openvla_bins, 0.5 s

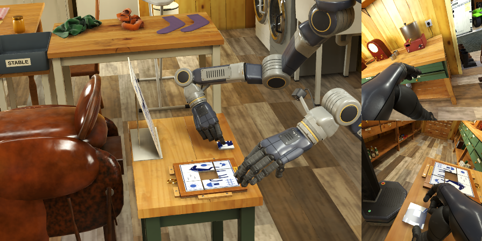R 139 61 2006, 48 78 41, 9 42 -90, 37, tips 15 11 113, 15 83 114, 7 43 74, -10 40 66, -21 39 60. L 181 123 1378, -34 79 50, 84 2 53, 96, tips 15 12 123, 21 -106 124, 4 -106 125, -13 -107 122, -28 -104 102. Base. Camera 931, -4 -91 -42

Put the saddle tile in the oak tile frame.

138 144 135 128 128 128 85 129 132 123 129 124 122 128 128 128 128 128 128 128 128 128 128 128 128 128 128 128 255 128 128 128 128 128 128 128 128 128 128 128 128 128 128 128 128 128 128
